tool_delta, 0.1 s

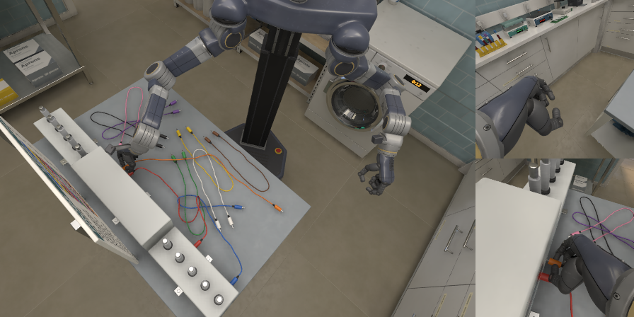R -325 936 436, -12 89 -44, -65 26 71, 1, tips 16 35 106, 19 58 109, 6 45 63, -10 43 56, -22 42 51. L 539 852 370, -39 91 -16, -38 0 92, 9, tips 17 -30 106, 18 -65 108, 7 -43 74, -10 -40 66, -21 -39 60. Base. Camera 982, 9 88 47, 100 -10 0

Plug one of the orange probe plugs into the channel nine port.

R507500502498502504499t506521488i505478484m500500499r500500500l501499500 L500500500500500500501t500500500i500500500m500500500r500500500l500500500 B500500500
